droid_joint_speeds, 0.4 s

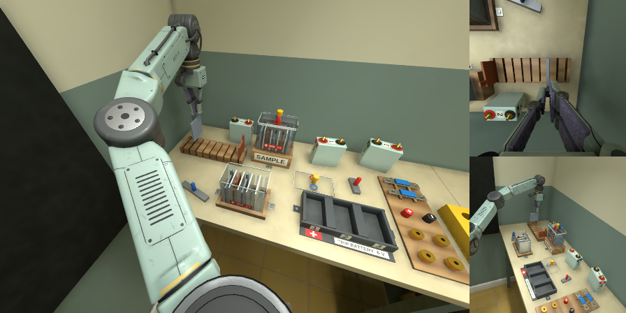R joints -37 112 85 49 -104 -108 5, 850 119 193, 0 0 -100, 34 94 1, 6. Torso joints 610. Base. Head -2 42. Camera 240 -3 497, 74 -3 -67, -3 -100 0

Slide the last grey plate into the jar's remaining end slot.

[-0.33, 0.19, -0.28, 0.68, -0.29, -0.06, -0.49, 1.00, 0.000, 0.000, 0.000, 0.000, 0.00, 0.00]
